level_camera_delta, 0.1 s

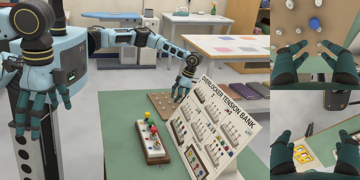R -190 312 483, 0 100 0, 28 0 96, 112, tips 19 -66 131, 19 66 131, -19 66 131, -19 -66 131. L 251 595 1145, -27 96 -5, 16 0 -99, 34, tips 19 25 131, 19 -25 131, -19 -25 131, -19 25 131. Base. Camera 660, 2 44 90, 100 -5 0

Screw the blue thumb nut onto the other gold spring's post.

R500500500500500500500 L530509505501482498499i500500500m500500500r500500500 B500500500
